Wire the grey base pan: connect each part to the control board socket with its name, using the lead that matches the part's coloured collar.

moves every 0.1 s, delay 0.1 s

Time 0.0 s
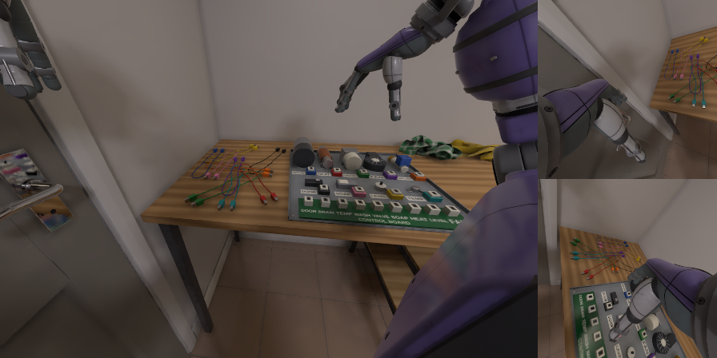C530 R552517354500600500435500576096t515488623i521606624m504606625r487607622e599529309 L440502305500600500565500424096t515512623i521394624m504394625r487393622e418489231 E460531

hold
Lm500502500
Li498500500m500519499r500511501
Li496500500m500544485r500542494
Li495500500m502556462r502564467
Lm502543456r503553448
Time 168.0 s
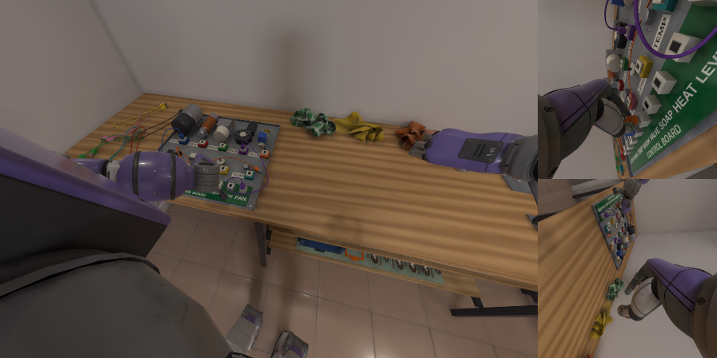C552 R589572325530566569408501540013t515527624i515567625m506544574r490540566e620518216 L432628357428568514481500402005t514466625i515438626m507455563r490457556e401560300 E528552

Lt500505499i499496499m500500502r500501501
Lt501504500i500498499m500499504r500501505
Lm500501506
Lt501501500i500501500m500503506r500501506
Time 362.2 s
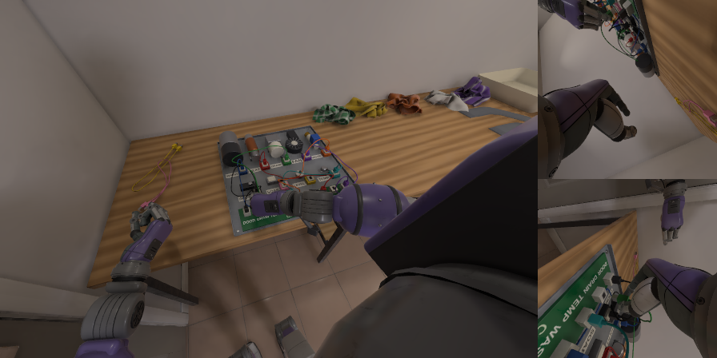C549 R494624334478563574404500472003t516533624i516559625m507545566r490542559e597575290 L420603312435496576424505436013t515473624i515434625m506457574r490460566e438602186 E472550

R500505500
hold
hold
R500502498502499500500
R500504497503498500500
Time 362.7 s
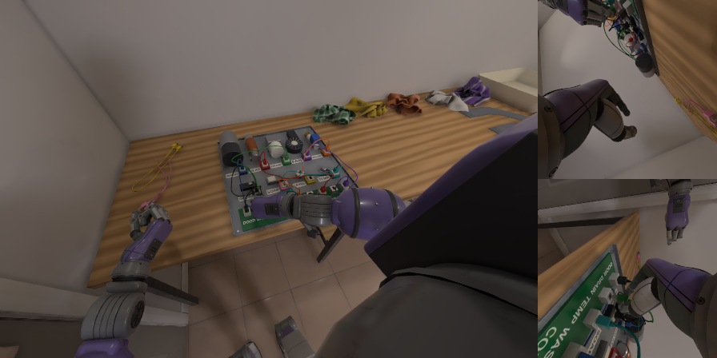C549 R494627334478563574404500472003t516533624i516559625m507545566r490542559e597577289 L420603312435496576424505436013t515473624i515434625m506457574r490460566e438602186 E472550

R500504498503499500500
R500504500
R500504500500501500500
R499504500500502500500
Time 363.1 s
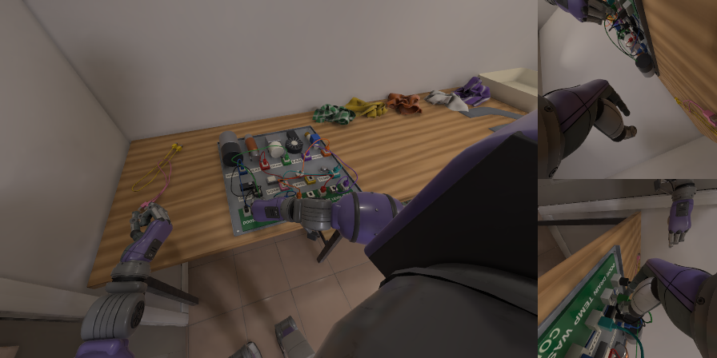C549 R494628333477561576404501471003t516533624i516559625m507545566r490542559e597578287 L420603312435496576424505436013t515473624i515434625m506457574r490460566e438602186 E472550

hold
hold
Rt501506498i501494498
Rt501504499i501495499
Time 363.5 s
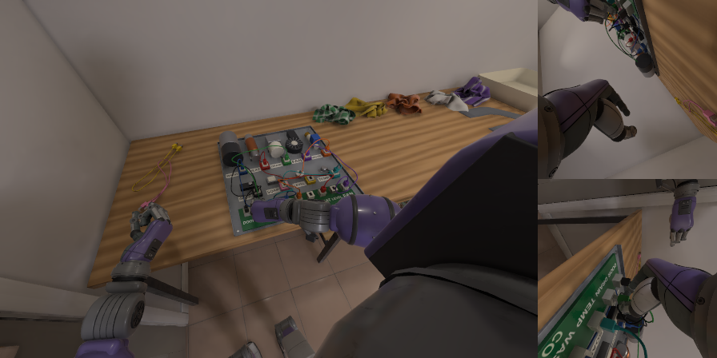C549 R494629333479560577404501473003t516534624i516559625m507545566r490542559e596579286 L420603312435496576424505436013t515473624i515434625m506457574r490460566e438602186 E472550

Rt501507498i501492498
R501502500500502500500t502510497i502490496m500500499r500501499
R501504501500504500500t502512497i502488496m500500498r500501498
R501506501500505500500t502513496i502487495
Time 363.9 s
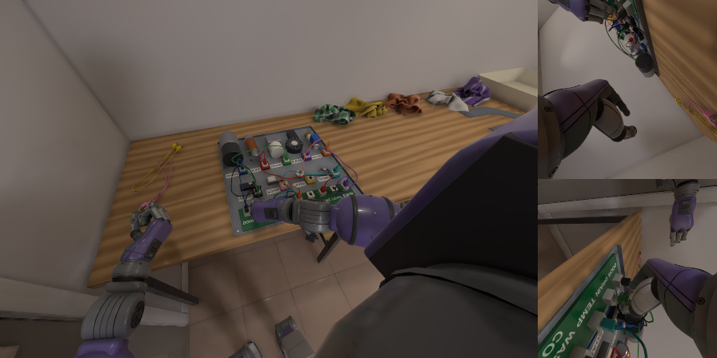C549 R494629333479560577404501473003t516534624i516558625m507545566r490542559e596580285 L420603312435496576424505436013t515473624i515434625m506457574r490460566e438602186 E472550

R501506501500505500500t502515495i502486495m500500498r500501498
R502506500t502514495i503485494
R502507501
hold
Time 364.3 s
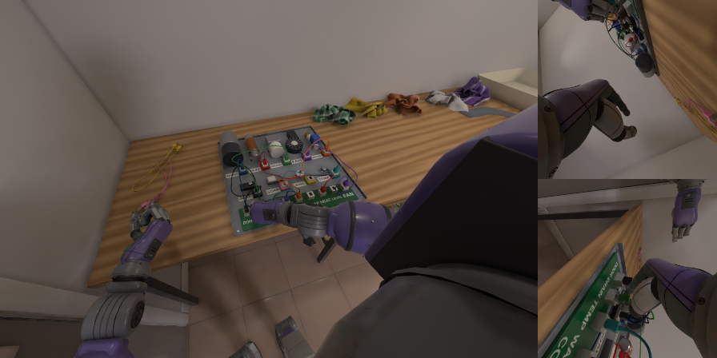C549 R494630333483560578402500479001t515535624i516559625m507545563r490543556e595583282 L420603312435496576424505436013t515473624i515434625m506457574r490460566e438602186 E472550

hold
hold
R500502501t505519493i503478491
R499500500t504516494i503482493
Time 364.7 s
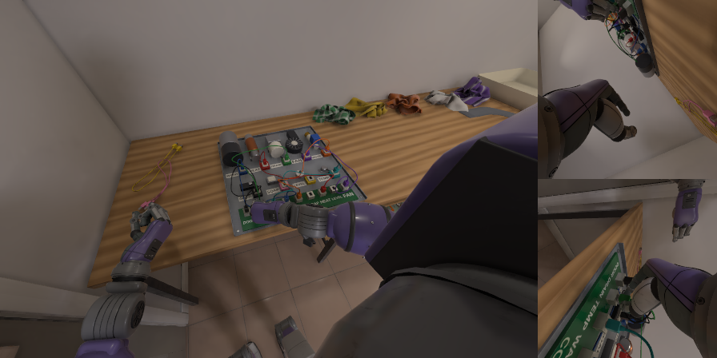C549 R494631333483560578402500479001t514535624i516559625m507545563r490543556e595583282 L420603312435496576424505436013t515473624i515434625m506457574r490460566e438602186 E472550

R499500500t501505499i499493498
Rt498499500i493501500
Rt500499500i497502500
Rt501498500i499502500
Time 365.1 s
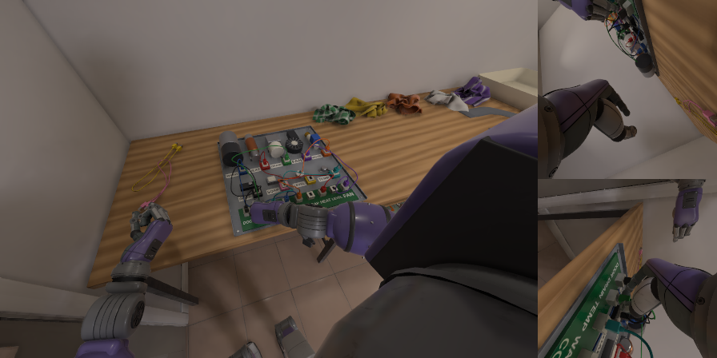C549 R494631333484561578402501479003t514534624i518559626m507545563r490543556e594583282 L420603312435496576424505436013t515473624i515434625m506457574r490460566e438602186 E472550

Rt501498500i499502500
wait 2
Rt500499500i499502500m500499504r500498504
Rt500498500r500499505
Rm500498505r500499505
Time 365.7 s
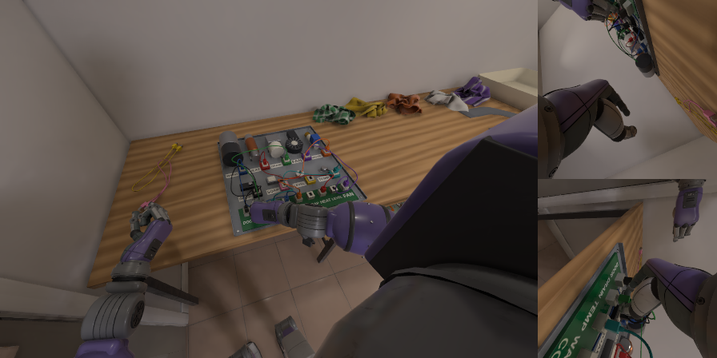C549 R494631333484560578402501479007t514532624i516562626m507544564r490543557e594583282 L420603312435496576424505436013t515473624i515434625m506457574r490460566e438602186 E472550

Rm499500506r500499505
R500499500500499500500r500499504
R501493500500495500500m499501504r500499504
R502487501500492500500m500500502
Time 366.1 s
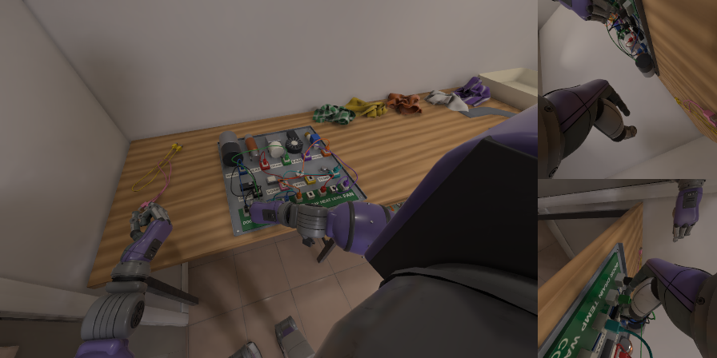C549 R494630333483560578402501479009t514530624i515564626m506543571r490541563e594583282 L420603312435496576424505436013t515473624i515434625m506457574r490460566e438602186 E472550

R501487501500493500500m500500502
R500491501m500500502
hold
hold
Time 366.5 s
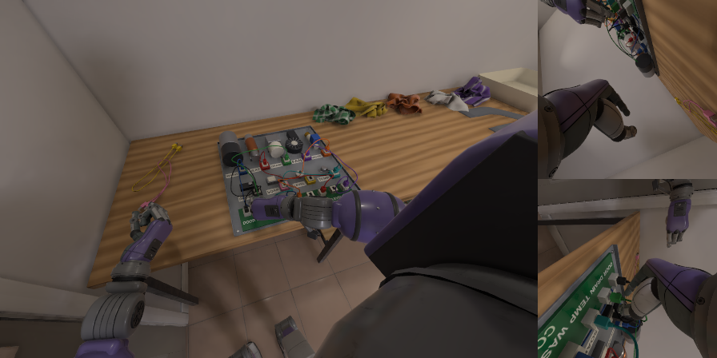C549 R494626333477560576404501471009t514530624i515564626m506543573r490541566e597577288 L420603312435496576424505436013t515473624i515434625m506457574r490460566e438602186 E472550

R501500500
Rt501504501i501494500
hold
Ri501494500
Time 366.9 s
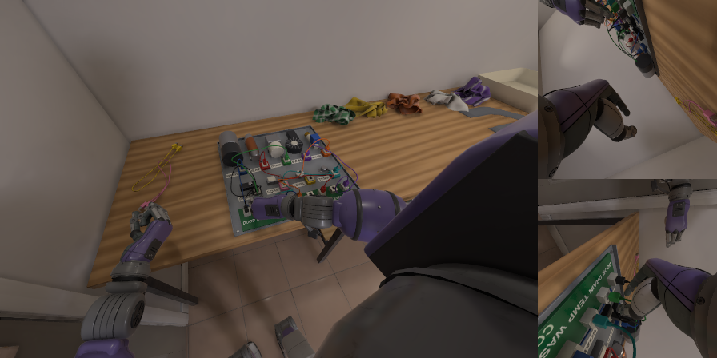C549 R494625333477560576404501471008t514530624i515563626m506543574r490541566e597577288 L420603312435496576424505436013t515473624i515434625m506457574r490460566e438602186 E472550

Rt500506500i500496500
Rt501507498i501493498m500500499
Rt500503500i500498500m500500501
R500502500t500501500m500500501
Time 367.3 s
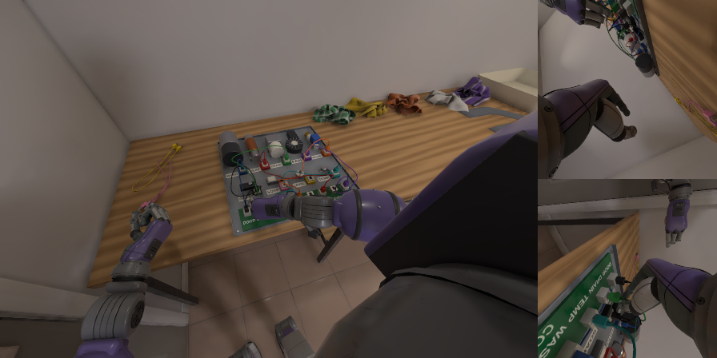C549 R494625333477560576404501471000t515537625i516556626m506543574r490541566e597577288 L420603312435496576424505436013t515473624i515434625m506457574r490460566e438602186 E472550

R501505500m500500501
R502508500
R503509500
R503510500i500499499
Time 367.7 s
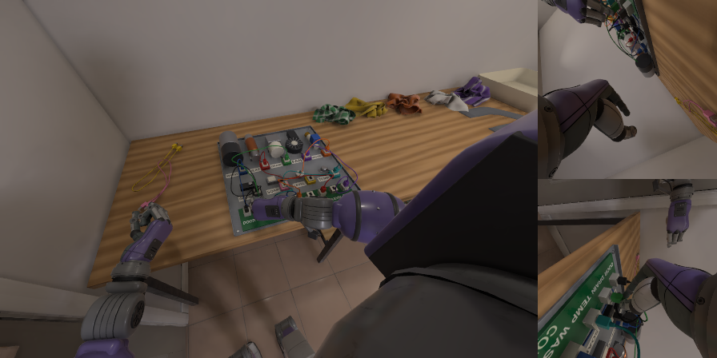C549 R494627333477560576404500471000t515537625i516557626m506543575r490541566e597577287 L420603312435496576424505436013t515473624i515434625m506457574r490460566e438602186 E472550

R504512501i500498499
R504512501
Ri501493498
Rt502503499i501492498
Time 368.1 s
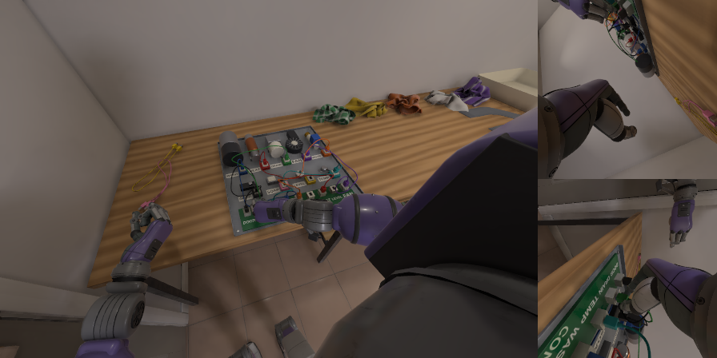C549 R495630333477560576404500471002t514536625i515562627m506543575r490541566e597578286 L420603312435496576424505436013t515473624i515434625m506457574r490460566e438602186 E472550

Ri501491497
Rt502504499i501490497
R501501501i502489497
R500500502i501491497
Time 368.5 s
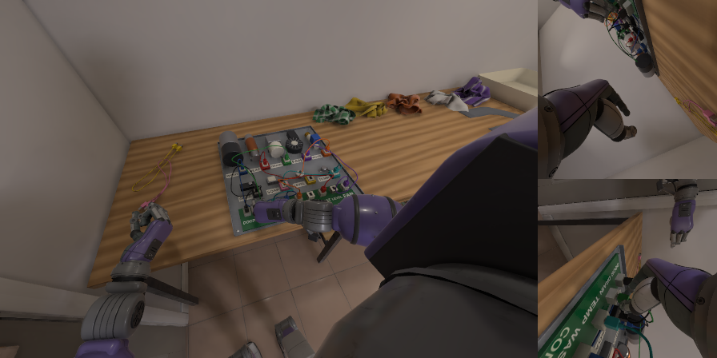C549 R495630333477560576404500471001t515536625i515561626m506543575r490541566e597578286 L420603312435496576424505436013t515473624i515434625m506457574r490460566e438602186 E472550

R500499503t501502499i501495499
Rt499500500i500501500
Rt499499500i500502500
Rt499498500i499502500
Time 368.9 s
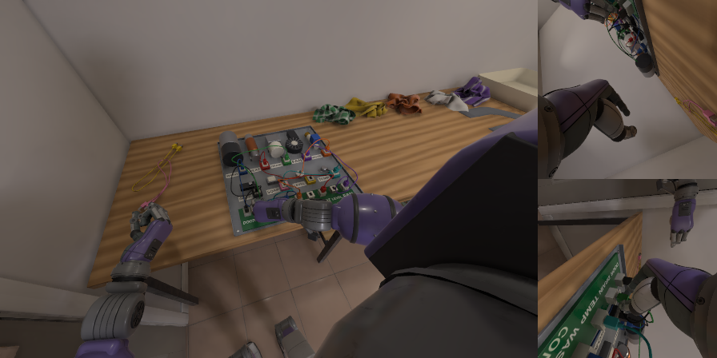C549 R495630334477561576404500471002t515535625i515562627m506543575r490541566e597578287 L420603312435496576424505436013t515473624i515434625m506457574r490460566e438602186 E472550

R500500501t500498500i500502500
Rt500497500i499502500
Rt500495500i499504499
Ri500502499
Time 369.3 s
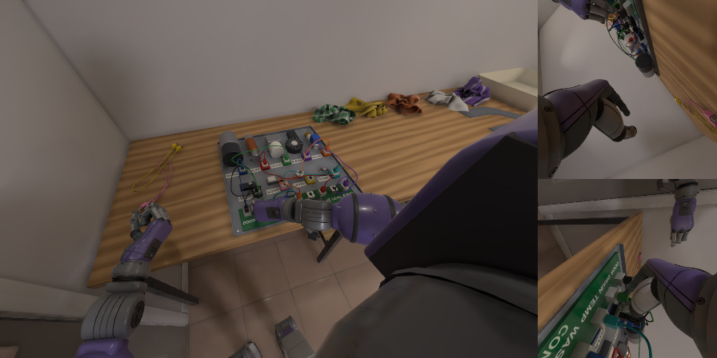C549 R495630334477560576404501471006t515533625i515564626m506543575r490541566e597578287 L420603312435496576424505436013t515473624i515434625m506457574r490460566e438602186 E472550

Ri500500499
hold
R500497499
R500492499
R500490499
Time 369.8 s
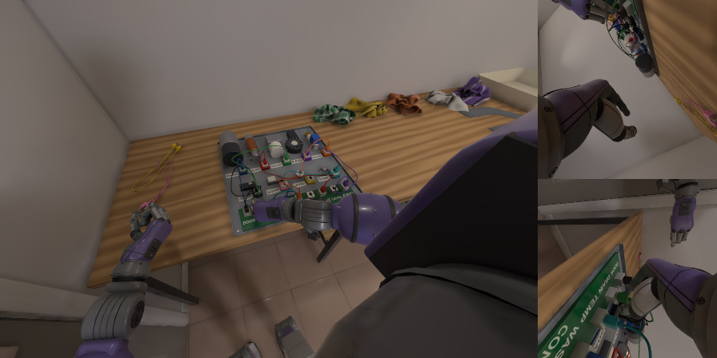C549 R495629334477560576404501471010t514529625i515565625m506543575r490541566e597578287 L420603312435496576424505436013t515473624i515434625m506457574r490460566e438602186 E472550

R500490500
R500494500
hold
hold
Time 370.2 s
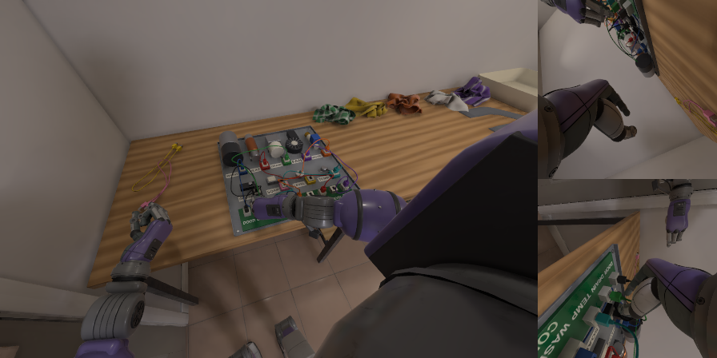C549 R495626334477560576404501471010t514529625i515565625m506543575r490541566e598576288 L420603312435496576424505436013t515473624i515434625m506457574r490460566e438602186 E472550

R500500500t500505499i500497500
Rt501507499i501495500
hold
Rt500504500i500495500
Rt500503500i500495500
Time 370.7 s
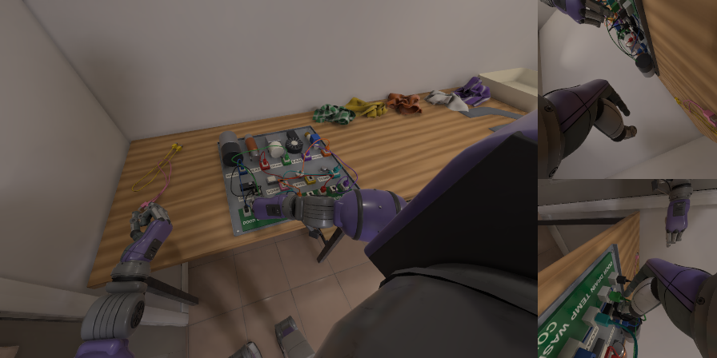C549 R495626334477560576404501471002t515535624i516561625m506543575r490541566e598576288 L420603312435496576424505436013t515473624i515434625m506457574r490460566e438602186 E472550

Rt500501500i500497499m500500499
Rt501510497i502489496m500500497r500500499
Rt502519493i504481492r500500497
Rt503523490i505476489m500500497
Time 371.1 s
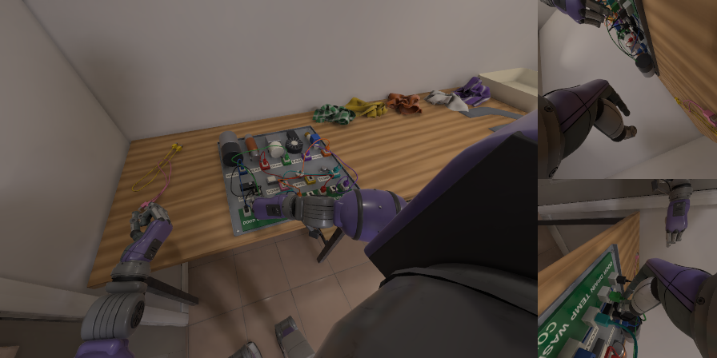C549 R494626334477560576404501471000t515538624i516556625m506544574r490541565e598576288 L420603312435496576424505436013t515473624i515434625m506457574r490460566e438602186 E472550

Rt501516493i502482492m500500497r500500497
Rt500517493i501481492m500500497r500500497
R501503500t501512495i502486494m500500497
R502507500t501507498i502491497m500500497r500501497
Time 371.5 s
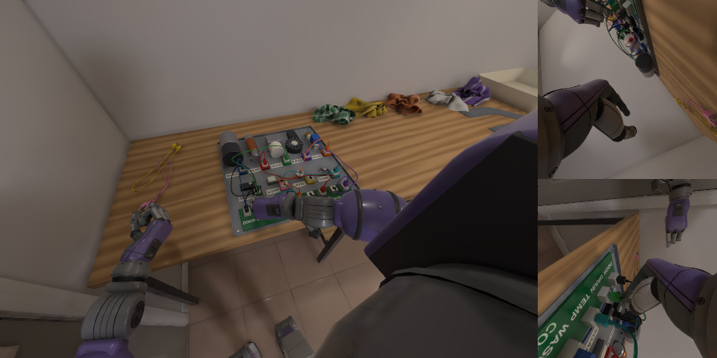C549 R494626334477560576404500471000t515540623i516555625m506544570r490541562e598576288 L420603312435496576424505436013t515473624i515434625m506457574r490460566e438602186 E472550

R503510501t500504499i501494498r500501499
R504512501t501505499i501493498m500500499
R505513501t503506498i501492497
R505513502t503505499i501492498
